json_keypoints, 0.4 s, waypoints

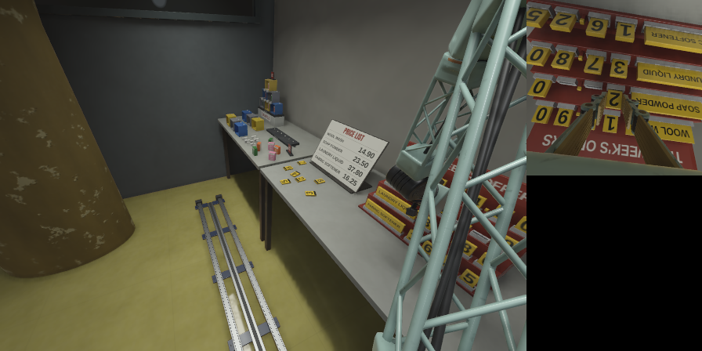R 348 -673 185, 1 -83 -56, 100 2 -1, 38. Base. Head -23 32. Camera 62 175 689, 78 -33 -53, -39 -92 0
{"arm": {"points": [347.1, -573.2, 251.5, 319.2, -673.4, 185.0, 376.9, -672.4, 184.4]}, "base": [0.0, 0.0, 0.000], "head": [-0.403, 0.557]}

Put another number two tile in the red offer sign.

{"arm": {"points": [347.1, -573.3, 246.6, 319.7, -673.3, 179.9, 376.4, -672.4, 179.4]}, "base": [0.1, 0.0, 0.000]}
